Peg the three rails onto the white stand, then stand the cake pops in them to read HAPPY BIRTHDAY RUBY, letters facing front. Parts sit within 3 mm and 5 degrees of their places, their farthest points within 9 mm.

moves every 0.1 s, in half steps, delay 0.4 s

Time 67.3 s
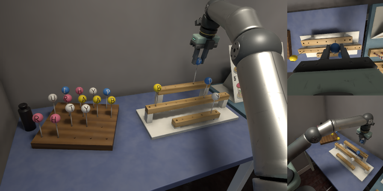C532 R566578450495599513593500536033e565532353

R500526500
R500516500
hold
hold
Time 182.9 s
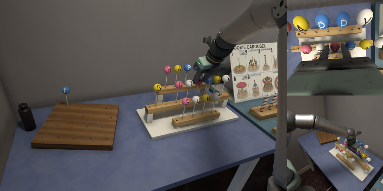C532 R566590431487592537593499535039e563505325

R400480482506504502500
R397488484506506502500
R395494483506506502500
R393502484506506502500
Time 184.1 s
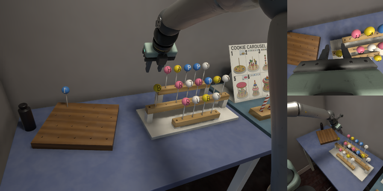C532 R511577420488587548597499525039e544498310

R395516489509508504500e426526491
R395518489507506503500
R399518491507506503500
R396520492507506503500
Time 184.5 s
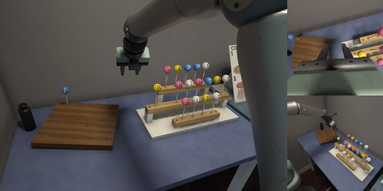C532 R488581417489584553598501519046e533501309

R395520494507506503500
R397520494507506503500
R394522495506506502500
R397526501506506502500
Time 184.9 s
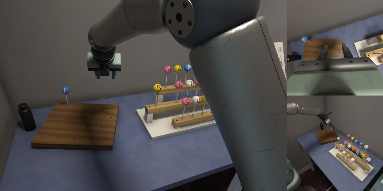C532 R465585414490580559599502514046e517508308

R403534507506504502500
R418540518506504502500
R436544527
R464544533
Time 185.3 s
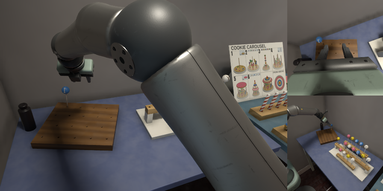C532 R441589413492577563600503509046e501520308

R486536531502500501500
R497520518
hold
hold
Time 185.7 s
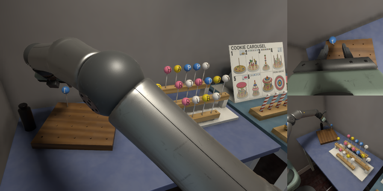C532 R423598417493575566600504506046e489538314

hold
hold
R498512512
R498526523
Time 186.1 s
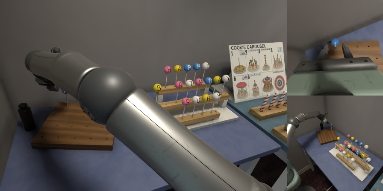C532 R421603421493574566600504506046e488545318

R497532529
R497526525500500500497
R498524523500500500496
R498520516
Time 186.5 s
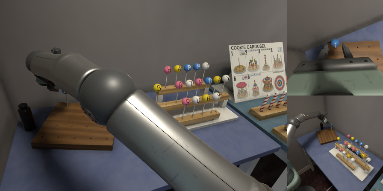C532 R421604422493574566600504506046e487546319

R501510509500500500497
hold
R500500500500500500497
hold
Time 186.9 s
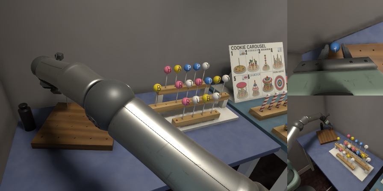C532 R420610428494575566600504506042e487554324

R500500500500500500497
hold
R500498500500500500497
R500482500
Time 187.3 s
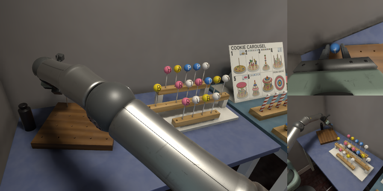C532 R420611428494575566600504506036e487556326

R502462501
R508446501
R520436504500498500500
R547434505500496500500
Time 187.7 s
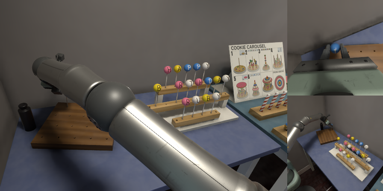C532 R420611428494575566600504506032e487556326

R574438507500494500500
R591446508500494500500
R600458509500494500500
R601466509501492498500
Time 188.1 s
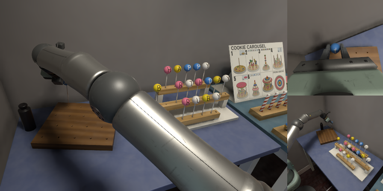C532 R424598429493575566600504507032e490550325

R602472508499492497500
R603476510499492497500
R605478511500492500500
R606478509500490500500
